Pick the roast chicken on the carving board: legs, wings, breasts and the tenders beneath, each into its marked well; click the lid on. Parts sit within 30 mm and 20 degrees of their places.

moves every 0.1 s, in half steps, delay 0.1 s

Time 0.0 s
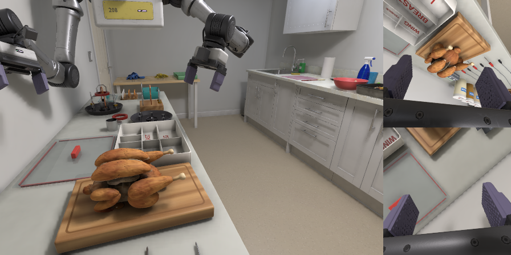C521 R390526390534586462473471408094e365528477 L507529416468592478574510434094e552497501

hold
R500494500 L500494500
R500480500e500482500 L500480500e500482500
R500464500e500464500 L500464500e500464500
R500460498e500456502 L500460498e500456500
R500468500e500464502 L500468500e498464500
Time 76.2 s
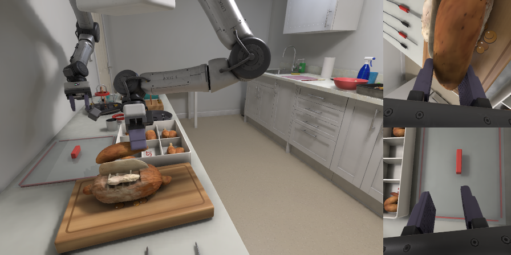C521 R387558458527572436408500461040e365481556 L465563376518582445473557577037e537509396

L493478541509468512500e490514529
L496486546511466512500
L497490548511466512500
L498496554511464512500
L497500556511464512500
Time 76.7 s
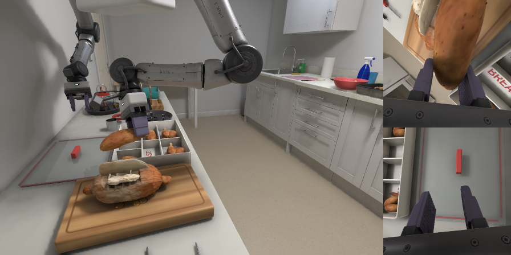C521 R387558458527572436408500461040e365481556 L463559388523589460445546570037e535513405

L497502558511466514500
L497504558510466514500
L500508560509464512500
L498512560511464512500
L498514560511466514500
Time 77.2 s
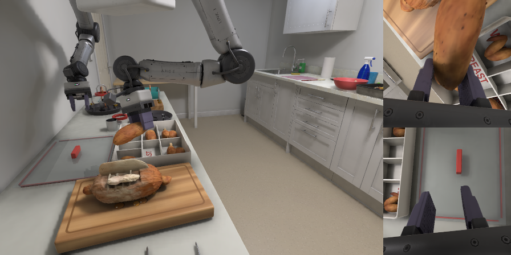C521 R387558458527572436408500461040e365481556 L463560404523595477420532550037e533514422

L499516558511466514500
L497518558511464512500
L497520556511464512500e506488552
L498522554510466514500
L499524548510466514500
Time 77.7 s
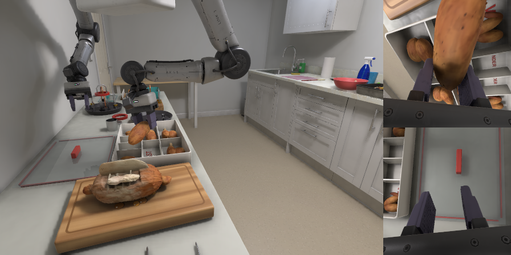C521 R387558458527572436408500461040e365481556 L462565418517598492405519526037e534512438

L498524546511466514500
L497524540511466512500
L498526535511464512500
L499528529511466512500
L499528521509470510500
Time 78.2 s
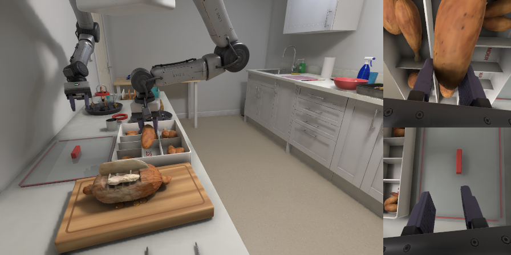C521 R387558458527572436408500461040e365481556 L461572430504600507400505492037e535508450

L499524513506478509500
L498518509503486505500
L499510504
hold
hold
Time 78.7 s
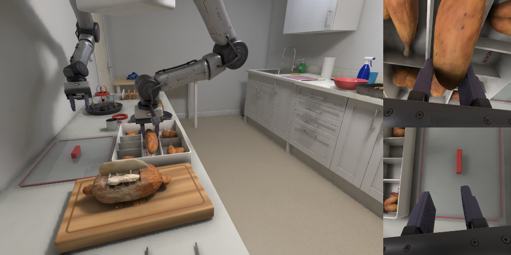C521 R387558458527572436408500461040e365481556 L461578433497599512403500478037e535506455

hold
L500498500500500500500
L500500500
L502508500
L500518500
L500528500
L500538500e493510487
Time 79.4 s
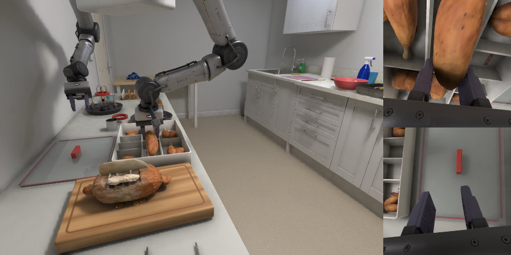C521 R387558458527572436408500461040e365481556 L461580433497599512402500478037e535506455

L500538500
L501534498
L500528500
L500522500
L500516500
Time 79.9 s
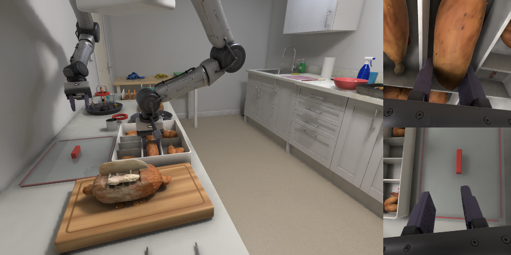C521 R387558458527572436408500461040e365481556 L461590433497599512402500478037e532508452

L500510500500500500510
L500506500500500500506
hold
hold
hold
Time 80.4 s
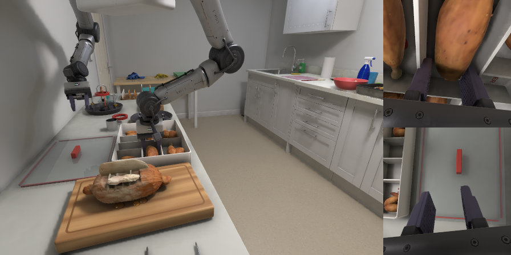C521 R387558458527572436408500461040e365481556 L461592433497599512402500478043e531509452

hold
L502492500
L501484498
L501470498
L500458498500502500500
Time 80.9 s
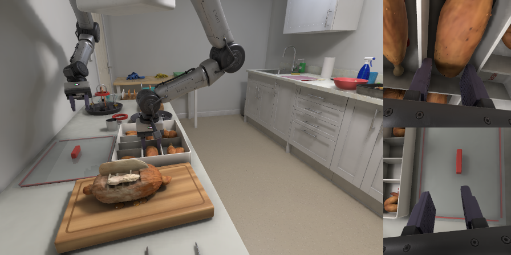C521 R387558458527572436408500461040e365481556 L461590433497599512402500478043e532509452

L501446498500508502500
L500440492501514504500
L500440482502524508500e529496464
L499446469502532510494
L500452455502536510500
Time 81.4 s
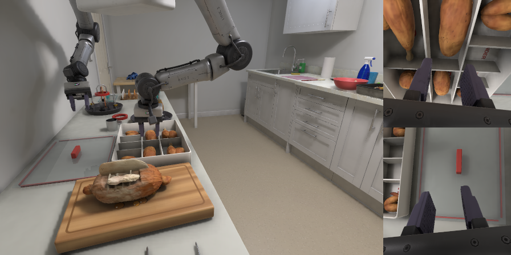C521 R387558458527572436408500461040e365481556 L461574430495599513400496492043e538506450

L499456443504536509500
L498462431505536511494
L500466420503536512496
L500470412502536510500
L498474406502536510500
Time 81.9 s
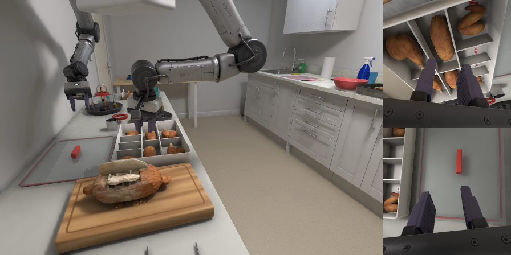C521 R387558458527572436408500461040e365481556 L461563413490598518404486525033e543508429

L499478400503536512500
L500480397503538512500
L498484398502536510500
L499488400502536510500
L499492402503536512500
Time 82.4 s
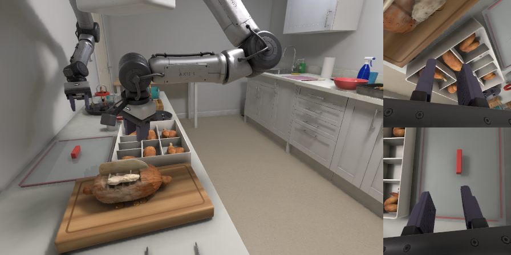C521 R387558458527572436408500461040e365481556 L461558385488596524420476555033e544506403

L500494403503536512500
L500498412502536510500
L500502420502536510500
L500506430503536512500
L500508438501536512500
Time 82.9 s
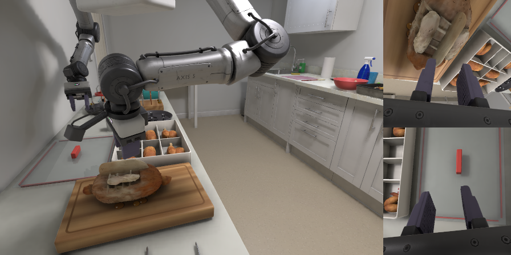C521 R387558458527572436408500461040e365481556 L461557361488594531446467577033e540502384

L499512453500534510500
L498514466502532508500
L500512482501524506500
L500510490501516504500
hold
